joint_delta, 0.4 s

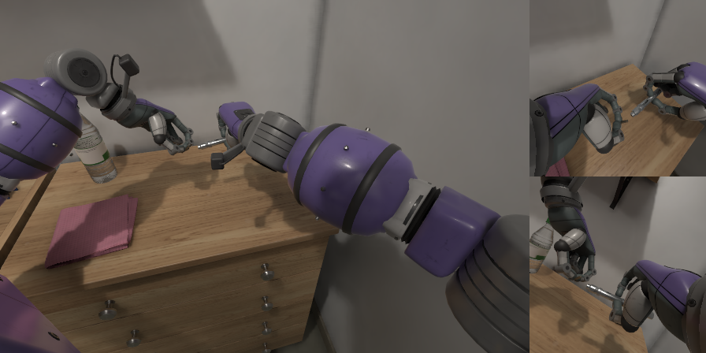R joints 107 -14 -85 65 -152 30 -126, 551 357 155, 28 49 -83, 52 65 56, 1, tips 18 34 107, 20 55 109, 6 45 62, -10 43 56. L joints 38 63 19 99 78 -86 44, 480 415 141, 0 -61 -79, -86 -40 31, 0, tips 17 -40 106, 23 -50 108, 6 -45 63, -10 -43 55. Torso joints 365. Camera 179 43 453, 66 39 -64, 51 -86 0

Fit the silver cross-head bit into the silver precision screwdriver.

R500500500500500500500499t500509496i501491494m500500500r500500500 L552548399545431487565500t501497498i497503498m500500503r500501504
